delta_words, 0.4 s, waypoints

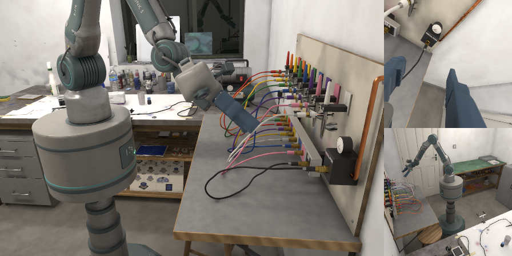R 122 237 577, 71 56 -44, -16 -47 -87, 80. Base. Camera 1363, -2 38 92, 100 4 0

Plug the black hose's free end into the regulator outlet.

R left 24 up 18 away 4 tipnear 1 cw 1 tipleft 1 B500500500
